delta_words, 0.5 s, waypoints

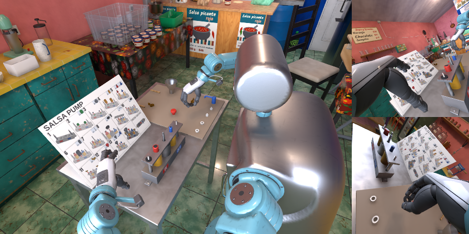R 56 602 831, 0 100 1, -98 0 -20, 18, tips 15 28 124, 21 61 125, 4 60 125. L -197 555 415, 9 77 64, 40 56 -73, 96, tips 15 12 123, 21 -106 124, 4 -106 125. Base. Camera 730, -2 63 77, 100 3 0

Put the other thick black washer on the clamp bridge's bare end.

R left 60 up 40 near 97 cw 18 close 15t501506499i499496499m500499500 L right 0 tipaway 0 B500500500
